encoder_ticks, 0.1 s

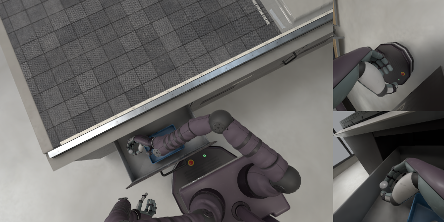R joints -21 84 27 88 7 -28 5, 474 373 97, -21 73 -65, 96 27 -1, 19, tips 15 25 139, 21 59 140, 4 59 140, -12 54 136, -27 57 121. L joints 36 28 -24 132 11 30 89, 199 402 110, 43 -55 -71, 83 -8 56, 34, tips 15 -17 139, 21 -67 141, 4 -67 141, -12 -67 136, -27 -70 121. Torso joints 491. Camera 378 190 1374, 17 -8 -98, -45 -89 0
1808,3004,2355,3051,2131,1731,2105,19,15,25,139,21,59,140,4,59,140,-12,54,136,-27,57,121,2462,2367,1771,3547,2173,2392,3065,34,15,-17,139,21,-67,141,4,-67,141,-12,-67,136,-27,-70,121,491

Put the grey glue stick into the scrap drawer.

1811,3015,2355,3046,2123,1725,2105,4,16,37,137,20,51,137,5,54,137,-13,54,136,-27,58,121,2463,2368,1771,3547,2173,2392,3065,34,15,-17,139,21,-67,141,4,-67,141,-12,-67,136,-27,-70,121,491
